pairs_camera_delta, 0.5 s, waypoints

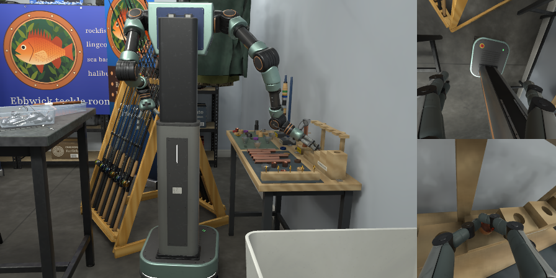R 529 48 1752, 78 59 -22, -18 -13 -98, 6, tips 0 -17 145, 12 -5 142, -12 19 147. L -327 -82 2048, 18 98 11, 98 -19 6, 126, tips 0 75 145, 12 -74 147, -12 -74 147. Base. Camera 496, 1 -97 -22

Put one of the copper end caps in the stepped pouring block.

R: position x=+0 y=-2 z=-1 grip=+5 thumb thumb_x=+0 thumb_y=-4 thumb_z=-1 index index_x=+0 index_y=+3 index_z=+0 middle middle_x=+0 middle_y=+4 middle_z=-1 | L: position x=+0 y=+0 z=+0 | base forward=+0 left=+0 turn_left=+0.0
